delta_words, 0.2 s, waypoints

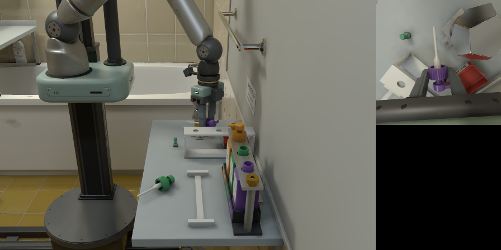R 62 487 1032, -1 100 -8, 65 7 76, 35. Camera 572, 0 44 90, 100 0 0

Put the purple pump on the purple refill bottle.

R right 2 up 35 near 20 tipnear 3 ccw 3 tipright 7 close 6
